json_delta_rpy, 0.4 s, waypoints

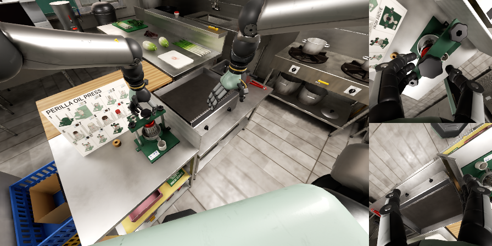R 514 -302 332, 0 0 -100, 0 100 0, 126, tips 0 -75 145, 23 74 147, 0 74 147, -23 74 147. L 622 59 247, -1 1 -100, -45 -90 0, 65, tips 0 42 144, 23 -37 146, 0 -41 146, -23 -38 146. Base. Camera 131 -20 726, 61 -15 -78, -24 -97 0

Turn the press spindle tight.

{"right": {"position": {"x": -0.2, "y": 0.1, "z": 0.2}, "rotation": {"roll": 0.0, "pitch": -0.1, "yaw": 0.0}}, "left": {"position": {"x": -0.1, "y": 11.5, "z": 47.9}, "rotation": {"roll": 0.1, "pitch": 0.1, "yaw": -0.5}, "grip": 0.51, "thumb": {"thumb_x": 0.0, "thumb_y": 0.6, "thumb_z": 0.3}, "index": {"index_x": 0.0, "index_y": -3.4, "index_z": 0.0}, "middle": {"middle_x": 0.0, "middle_y": 1.0, "middle_z": 0.0}, "ring": {"ring_x": 0.0, "ring_y": -3.0, "ring_z": 1.0}}, "base": {"forward": -0.2, "left": -0.1, "turn_left": 0.0}}
